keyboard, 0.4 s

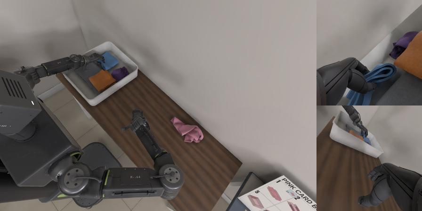R -24 918 368, -1 100 6, -13 -6 99, 52, tips 13 7 105, 18 72 106, 3 72 105, -10 73 102, -23 74 91. L -298 992 846, 44 84 31, -68 54 -49, 8, tips 13 -26 105, 18 -46 106, 3 -48 106, -11 -42 102, -23 -41 92. Base. Camera 1828, 11 89 45, 99 -13 0

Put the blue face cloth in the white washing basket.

R> x1 L> a2 f1 s2 k1 j1 z4 thumb -1 10 2 index 0 -12 0 middle 1 -8 1 ring 0 -8 0 little 0 -9 0
